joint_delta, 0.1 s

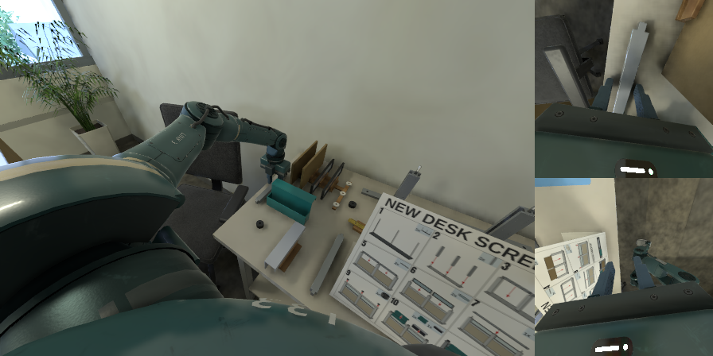R joints 99 95 -78 133 -76 106 114, 276 -371 290, 0 0 -100, -96 -28 0, 34. L joints 83 42 -120 51 110 -59 11, 554 414 15, 1 0 -100, 8 -100 0, 38. Torso joints 414. Base. Head 41 42. Camera 93 55 569, 56 49 -67, 66 -76 0

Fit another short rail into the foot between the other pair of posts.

L500500500499500500500472 B500500500
